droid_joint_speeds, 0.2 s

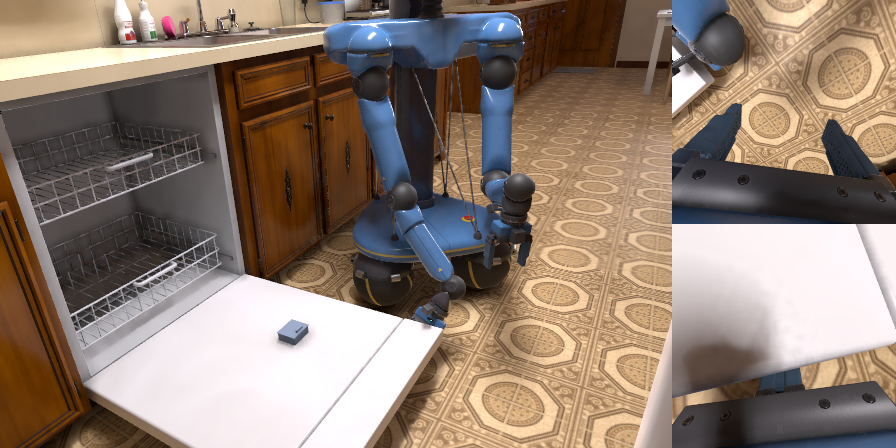R joints -22 17 35 -47 -68 -92, 464 -219 62, 18 -66 -73, -70 -61 38, 0. L joints -20 16 100 5 -114 21, 494 46 330, 0 -8 -100, 2 100 -8, 94. Torso joints 120. Camera 1552 -644 1024, -89 18 -42, 22 97 -5

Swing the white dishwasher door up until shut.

[-0.01, -0.03, 0.07, 0.02, -0.04, -0.01, 1.00, 0.00, 0.00, 0.00, 0.00, 0.00, 0.00, 0.00, 0.000]
